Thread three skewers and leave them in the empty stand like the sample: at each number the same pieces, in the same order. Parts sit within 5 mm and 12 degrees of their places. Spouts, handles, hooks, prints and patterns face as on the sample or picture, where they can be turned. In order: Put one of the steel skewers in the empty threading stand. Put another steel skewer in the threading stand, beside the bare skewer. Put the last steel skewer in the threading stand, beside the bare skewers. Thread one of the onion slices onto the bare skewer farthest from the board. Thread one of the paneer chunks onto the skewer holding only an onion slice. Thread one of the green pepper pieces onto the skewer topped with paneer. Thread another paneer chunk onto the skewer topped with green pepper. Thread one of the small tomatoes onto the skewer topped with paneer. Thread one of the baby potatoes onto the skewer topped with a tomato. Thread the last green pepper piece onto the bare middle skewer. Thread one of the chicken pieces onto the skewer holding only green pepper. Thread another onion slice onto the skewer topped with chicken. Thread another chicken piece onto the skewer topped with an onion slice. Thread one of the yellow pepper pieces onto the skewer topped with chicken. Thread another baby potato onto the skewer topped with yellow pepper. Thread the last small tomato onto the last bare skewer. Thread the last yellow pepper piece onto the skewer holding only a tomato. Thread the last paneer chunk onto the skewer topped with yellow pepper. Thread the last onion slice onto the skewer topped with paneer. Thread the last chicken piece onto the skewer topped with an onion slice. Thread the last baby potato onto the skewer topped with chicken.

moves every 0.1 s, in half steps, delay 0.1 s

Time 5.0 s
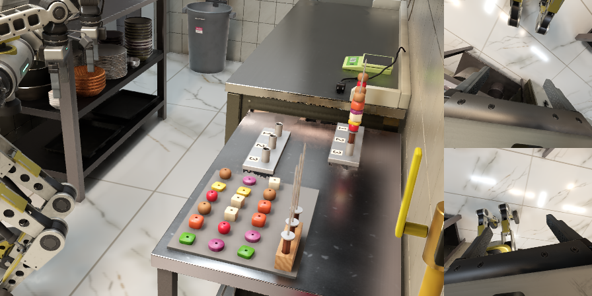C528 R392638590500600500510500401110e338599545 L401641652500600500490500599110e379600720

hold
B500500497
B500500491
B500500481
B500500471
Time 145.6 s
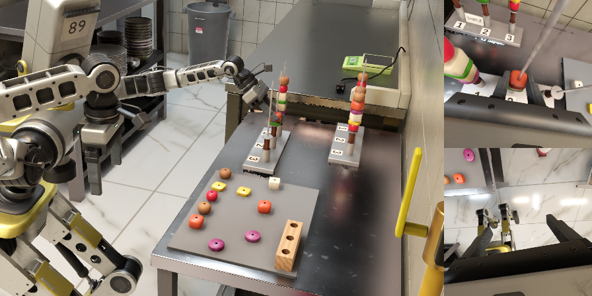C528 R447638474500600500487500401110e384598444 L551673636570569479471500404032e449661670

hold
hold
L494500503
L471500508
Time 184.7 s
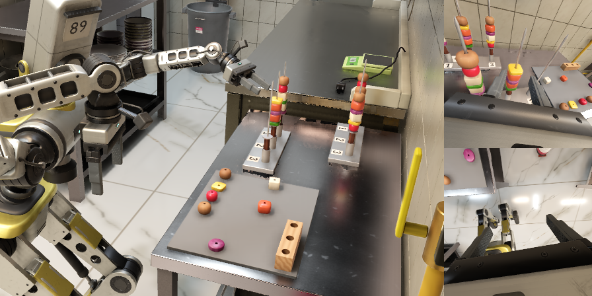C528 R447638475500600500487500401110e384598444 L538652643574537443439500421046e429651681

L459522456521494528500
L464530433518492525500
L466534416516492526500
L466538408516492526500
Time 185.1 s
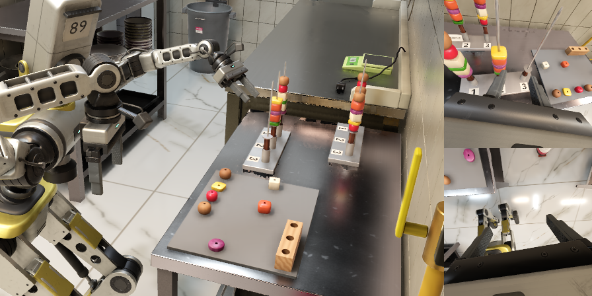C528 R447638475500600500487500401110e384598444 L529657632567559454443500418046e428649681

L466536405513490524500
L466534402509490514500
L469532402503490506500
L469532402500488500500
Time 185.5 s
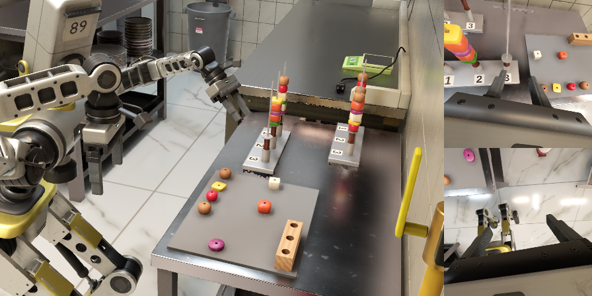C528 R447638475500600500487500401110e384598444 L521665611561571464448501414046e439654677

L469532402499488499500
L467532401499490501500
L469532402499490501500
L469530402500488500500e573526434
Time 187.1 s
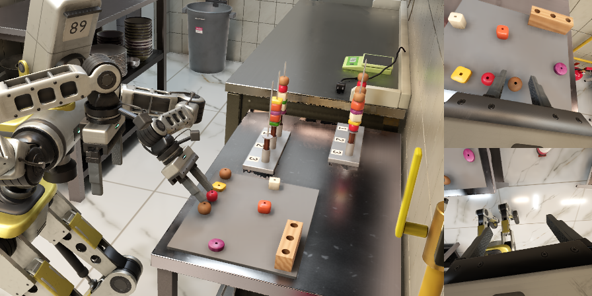C528 R447638474500600500487500401110e384598444 L497688540568571480471500404046e481660619

hold
L500500500
L500502500
L500516500e500494503
L500532500e500490503
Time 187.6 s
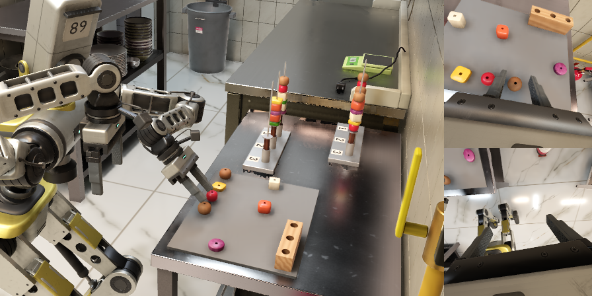C528 R447638475500600500487500401110e384599444 L497688539568571479471500404046e481660619

L500542500e499502504
L499544501e496518502
L499536501e496518502
L500524500e497512500
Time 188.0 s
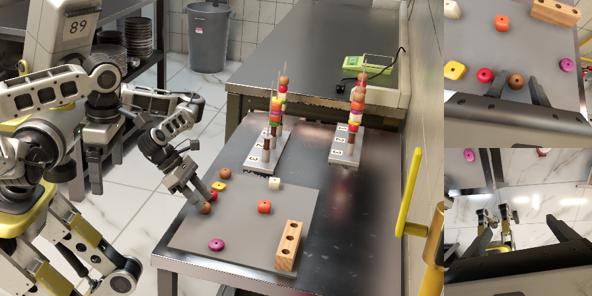C528 R447638475500600500487500401110e384598444 L497696539568571479471500404046e480661620

L500512500e499504499
hold
hold
L500500500500500500495
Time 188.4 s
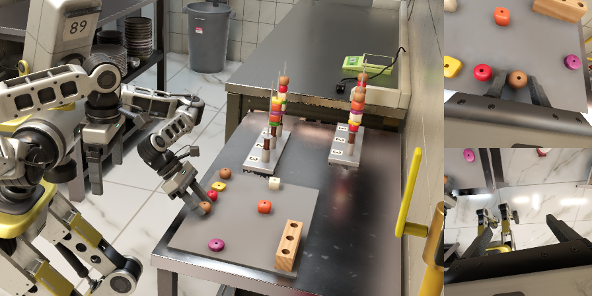C528 R447638475500600500487500401110e384598444 L497699539568571479471500404046e480662620

hold
L500500500500500500495
hold
L500500500500500500495
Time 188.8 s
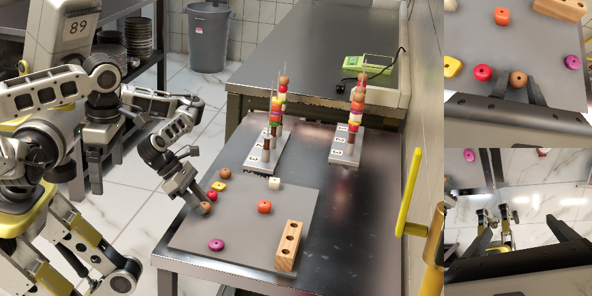C528 R447638475500600500487500401110e384598444 L497699540568571479471500404036e480662620

hold
L500496500500500500495
L500474500
L501448501
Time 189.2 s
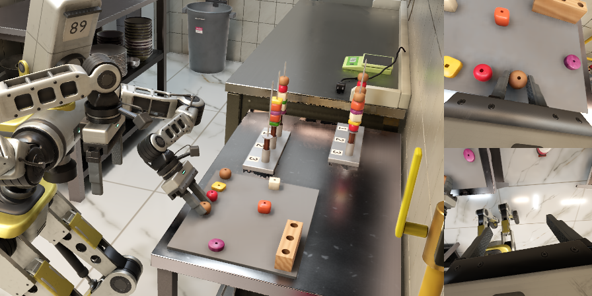C528 R447638475500600500487500401110e384598444 L497699540568571479471500404035e480662620

L503424511500500500504
L508412527
L517414549
L525424567
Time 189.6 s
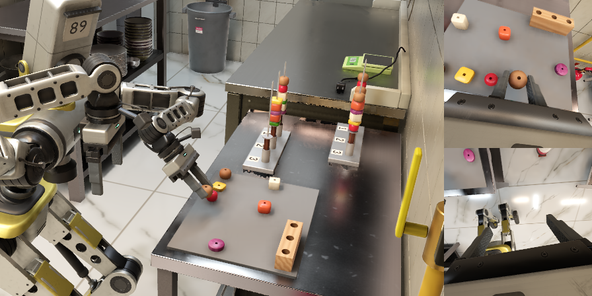C528 R447638475500600500487500401110e384598444 L498684542568571479471500404035e481655622

L528436581
L530446588
L533452591
Re500500500 L533452591e452478589
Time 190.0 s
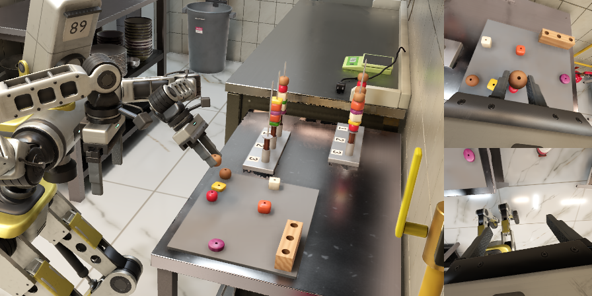C528 R447638475500600500487500401110e384598444 L504670558568571479471500404035e476649639

L531452592
L531452592
L533454591
L533454591
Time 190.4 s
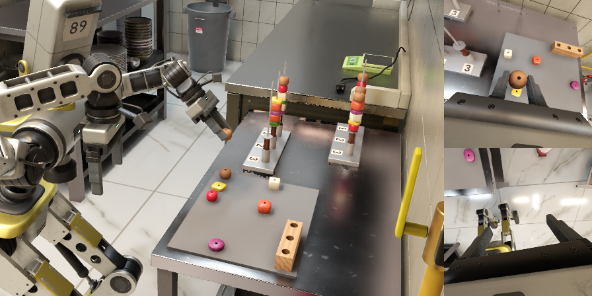C528 R447638475500600500487500401110e384599444 L510660578568571479471500404035e465645657

L533452591
L534452592
L535452591
L540452589
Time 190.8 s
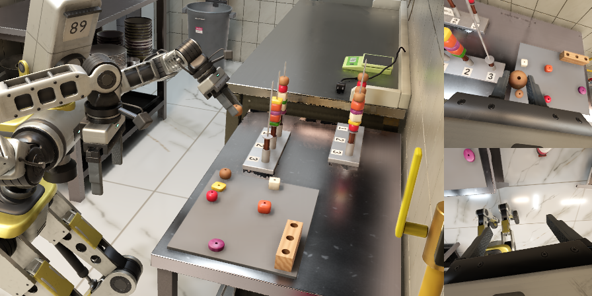C528 R447638475500600500487500401110e384599444 L518650597567571479471500404035e455644668

L541452588
L542452586
L546452585
L549454582e504484496
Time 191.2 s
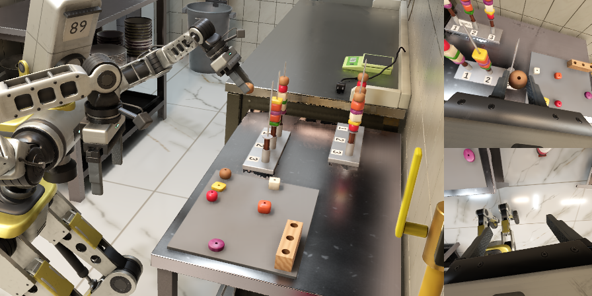C528 R447638475500600500487500401110e384599444 L526639616567571479471499404035e450643671

L549456579e507478493
L548458575e515480487
L540466560
L531478543
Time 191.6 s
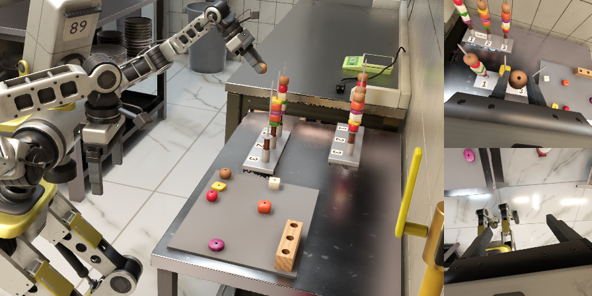C528 R447638475500600500487500401110e384599444 L537630633567571479471499404035e452639669

L516488524
hold
hold
hold
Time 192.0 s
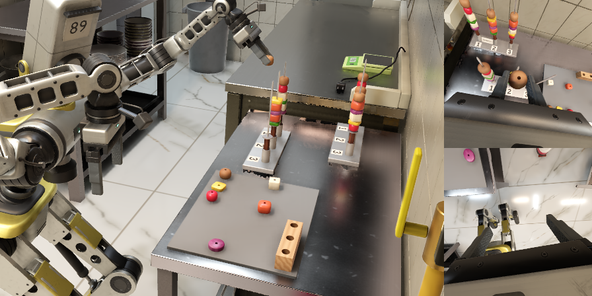C528 R447638475500600500487500401110e384598444 L541627639568571479471500404035e454637667

L528502491
L555504483
L553506481
L532508489
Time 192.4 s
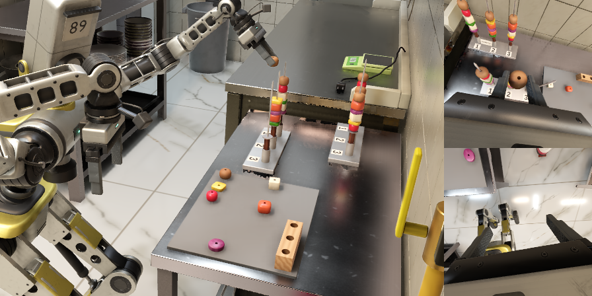C528 R447638475500600500487500401110e384598444 L547627637567571479471500404035e458636664

L514510497
L504514498
L500518500
L499524501
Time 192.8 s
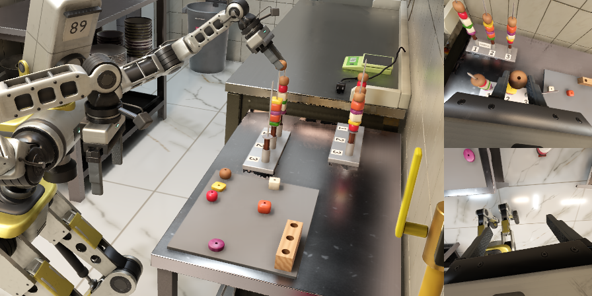C528 R447638475500600500487500401110e384598444 L551629636568571479471500404035e460636662

L499536501
L500552500
L501564501
L501570501
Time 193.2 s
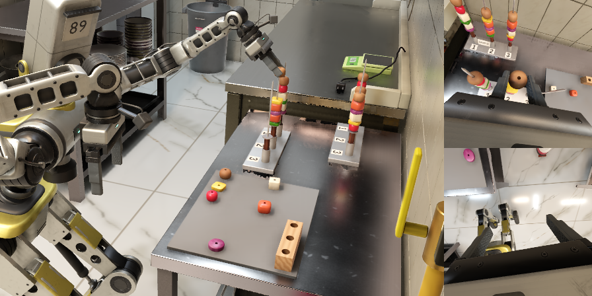C528 R447638474500600500487500401110e384598444 L551636636568570479471500404035e458640665

L500572500
L500570500
L500558500
L501542501
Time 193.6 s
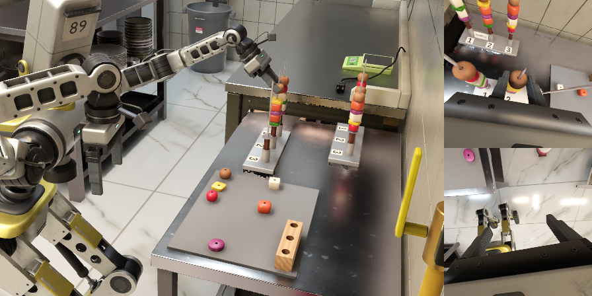C528 R447638475500600500487500401110e384598444 L551650636568570479471500404035e454646668

L500524500
hold
hold
hold
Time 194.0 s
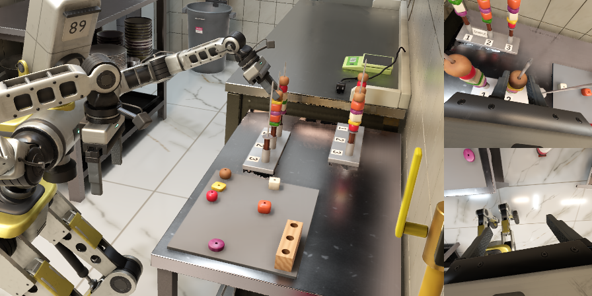C528 R447638474500600500487500401110e384598444 L551654636569570479471500404035e452648669

L501506501
L503502500502500504512
L501500499
L500498500
hold
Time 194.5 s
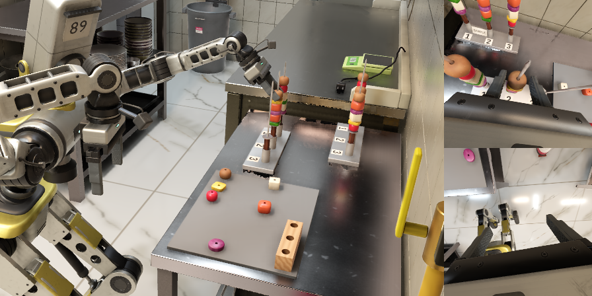C528 R447638475500600500487500401110e384599444 L551654636567571479471500404047e453647669

L496498502
L475500506
L448500514
L424504514
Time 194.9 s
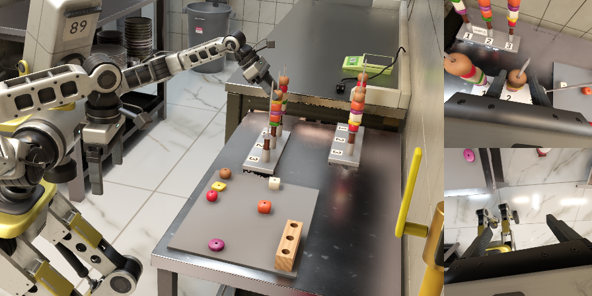C528 R447638474500600500487500401110e384598444 L549654636567571480471500404047e451647670

L412510500
L421520464
L438530431500500500495
L453538412
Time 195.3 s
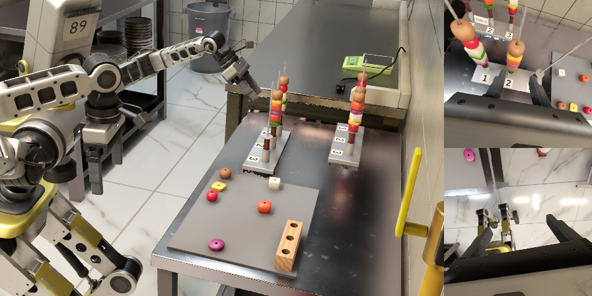C528 R447638475500600500487500401110e384598444 L532656635568571480471500404047e438648678

L463538408
L467538406e527506489
L469538405e536502485
L469536405e545508476
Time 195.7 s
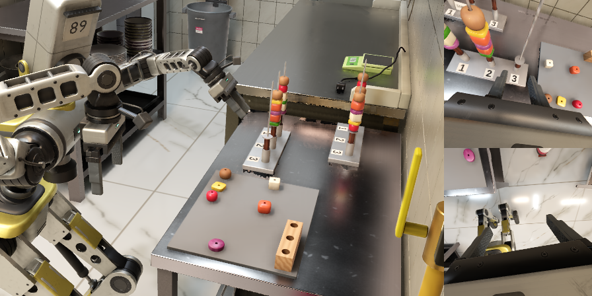C528 R447638475500600500487500401110e384598444 L523664616568571480471500404042e440649677

L469536405
L469536405
L467538406
L467536406
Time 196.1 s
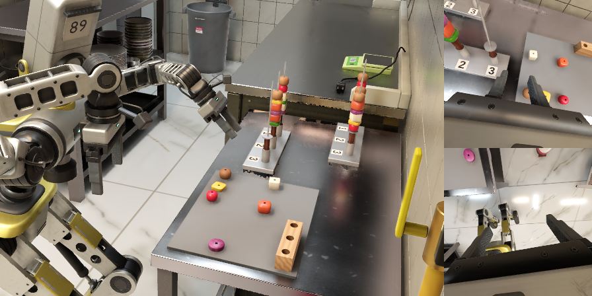C528 R447638475500600500487500401110e384598444 L516672596568571480471501404042e451652671

L467538406
L469538405e567522426
L469536405e563520424
L467534409e557518416
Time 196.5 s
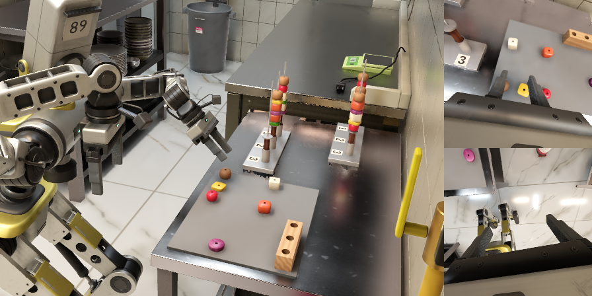C528 R447638475500600500487500401110e384598444 L509680576568571480471500404042e465657657

L470534415
L477526431
L483520451
L491510475
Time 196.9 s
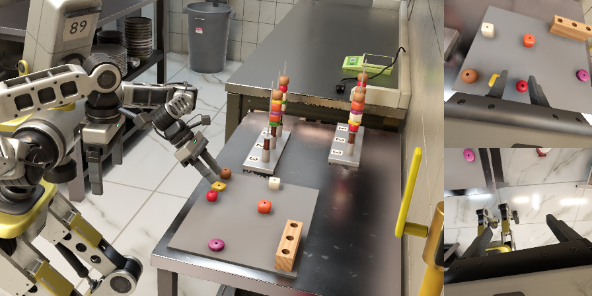C528 R447638474500600500487500401110e384598444 L503686558568571480471501404042e475661640

L497504492
hold
hold
L500518500
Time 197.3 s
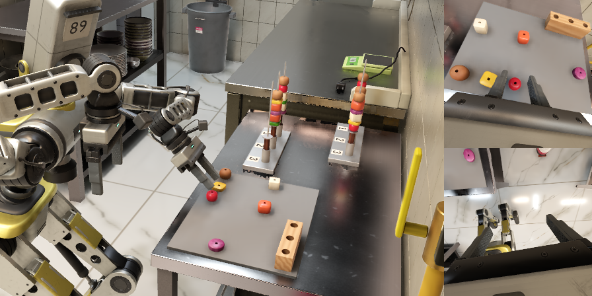C528 R447638475500600500487500401110e384598444 L502688555568571480471500404042e476662636

L500534500
L500544500
L500542500
L500534500
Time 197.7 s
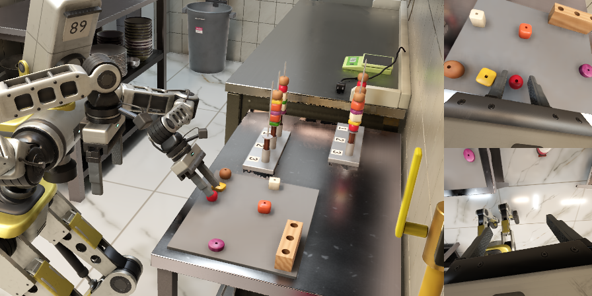C528 R447638475500600500487500401110e384598444 L502695555568571480471500404042e475665636

L500524500
L500512500
hold
hold
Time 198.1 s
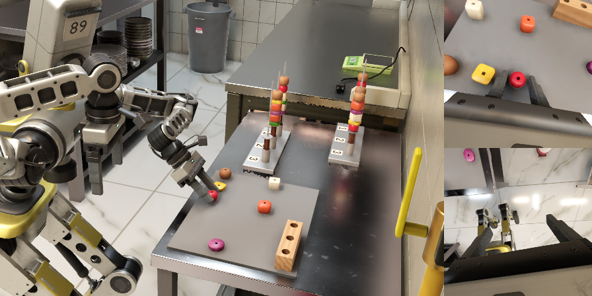C528 R447638475500600500487500401110e384598444 L502699555568571480471500404042e474668637

L500500500500500500497
hold
L500500500500500500497
hold
L500500500500500500497
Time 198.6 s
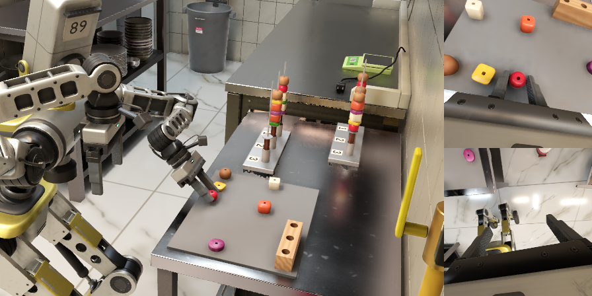C528 R447638475500600500487500401110e384598444 L502699555568571480471500404036e474668637

hold
L500500500500500500497
hold
L500500500500500500497
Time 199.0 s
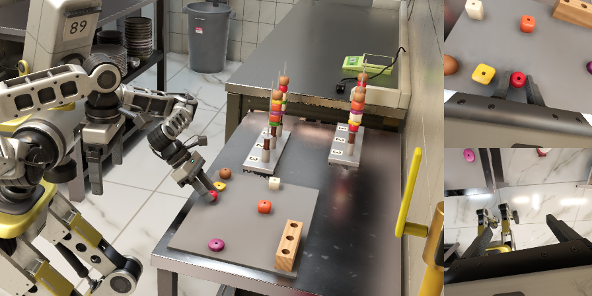C528 R447638475500600500487500401110e384598444 L502699555568571480471500404031e474668637

hold
L500496500
L500474500
L501446501500500500497
L503420508
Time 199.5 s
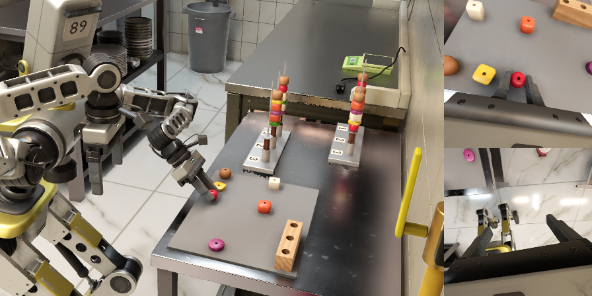C528 R447638475500600500487500401110e384598444 L502698555568571480471500404029e474667637

L508408521e506446514
L515404539
L523410554
L526418566
